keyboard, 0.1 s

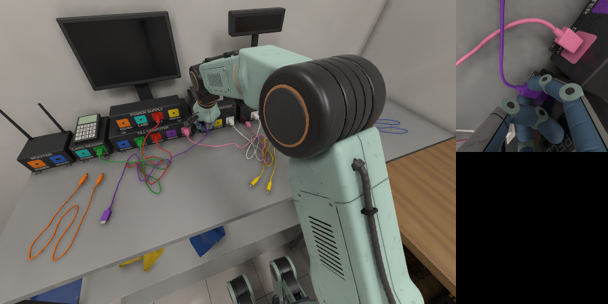R -86 446 558, -11 94 33, -34 -34 87, 22, tips 0 26 97, 15 -7 143, -13 -8 142. Base. Head -21 47. Camera 491, 0 73 68, 100 0 0

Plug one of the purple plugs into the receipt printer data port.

> r1 x15 thumb 0 2 9
